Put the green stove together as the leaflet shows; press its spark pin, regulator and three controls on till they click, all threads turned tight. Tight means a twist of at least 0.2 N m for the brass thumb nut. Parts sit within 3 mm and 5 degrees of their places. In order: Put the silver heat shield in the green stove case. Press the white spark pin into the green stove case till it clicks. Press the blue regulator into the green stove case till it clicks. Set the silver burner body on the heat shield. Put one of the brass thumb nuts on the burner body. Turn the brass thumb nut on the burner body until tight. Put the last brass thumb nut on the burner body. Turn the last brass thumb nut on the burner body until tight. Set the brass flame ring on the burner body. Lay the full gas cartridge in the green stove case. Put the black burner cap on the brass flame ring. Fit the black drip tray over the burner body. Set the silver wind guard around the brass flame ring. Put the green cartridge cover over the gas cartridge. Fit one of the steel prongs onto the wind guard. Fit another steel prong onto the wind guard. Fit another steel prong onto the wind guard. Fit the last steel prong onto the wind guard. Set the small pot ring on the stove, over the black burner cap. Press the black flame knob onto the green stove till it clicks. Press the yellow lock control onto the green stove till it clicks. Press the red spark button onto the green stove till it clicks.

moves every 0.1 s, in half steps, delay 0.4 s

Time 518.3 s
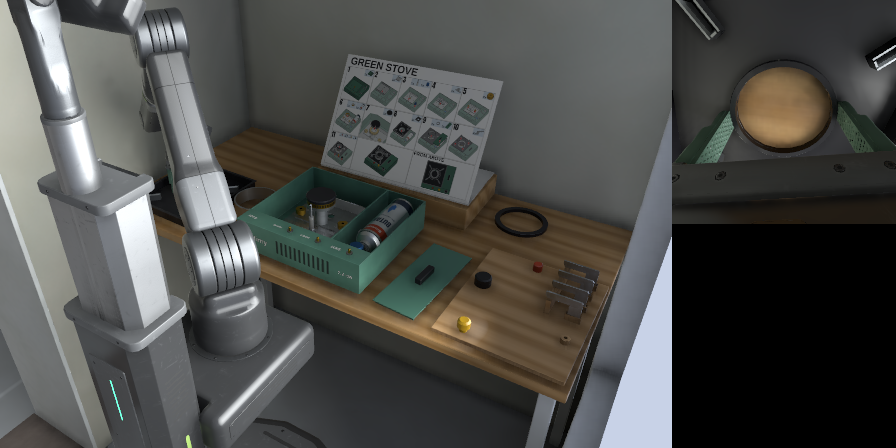C533 R402705604500600500594500466104e415580539

R583416460499498503500
R601440451
R611458447
R612470446498500501500
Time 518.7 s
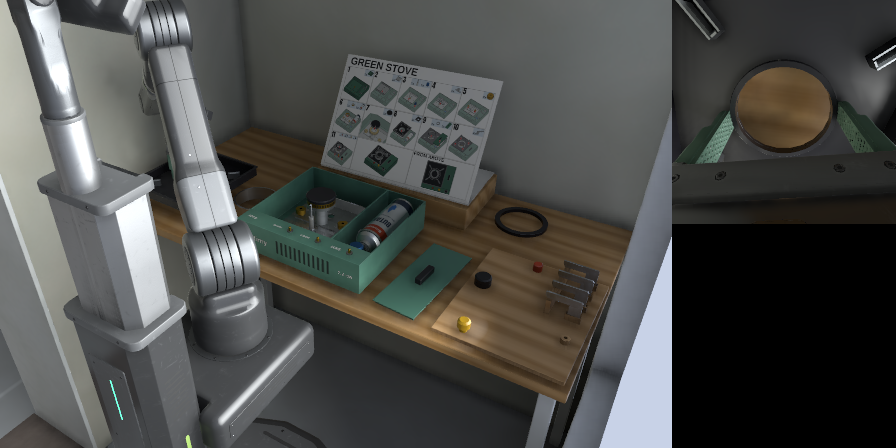C533 R406688602500600500594500467104e422571528

R614476445499500503500
R616480444
R616480444501500502500
R616480444
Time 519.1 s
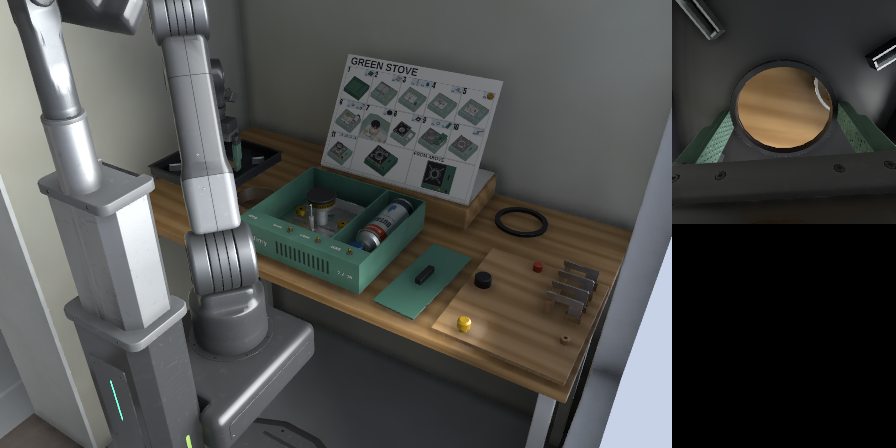C533 R428676592498600500595502467104e435563515

R618480443498500501500
R618486443498498501500
R616494444
R609514448498500501500
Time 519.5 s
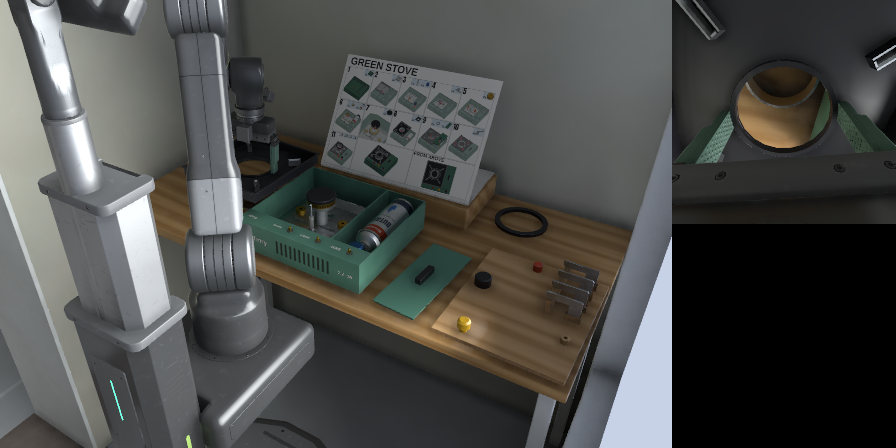C533 R452672580495600500595504468104e444559505

R594534455
R560546472500500500500
R526542488
R505526497
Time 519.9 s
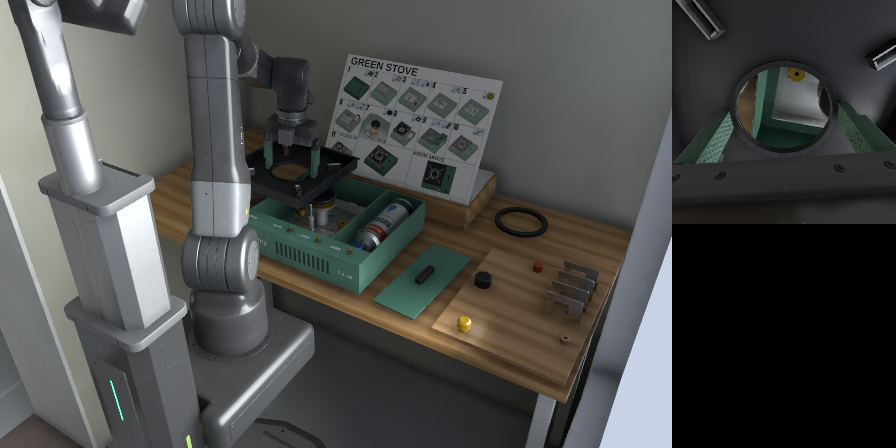C533 R477670568494600499595505469104e451557500

hold
hold
hold
R499500498
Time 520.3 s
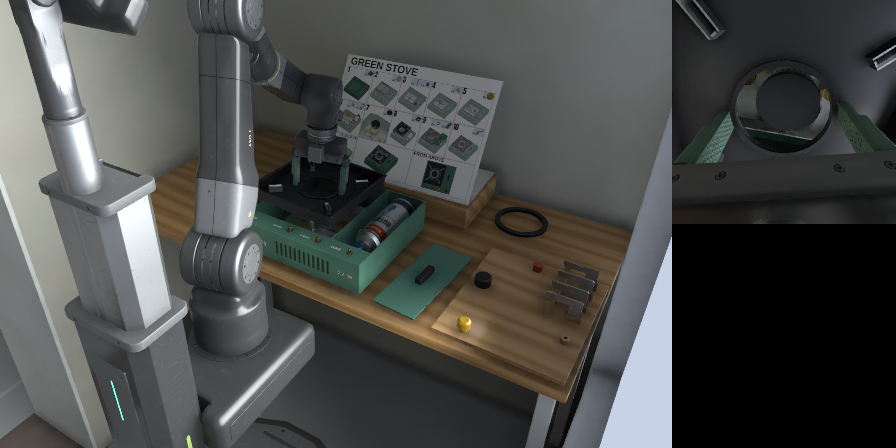C533 R487679563494600499595506469104e455559505

R497506499
R497510499
R499510498
R502508499
R504506500
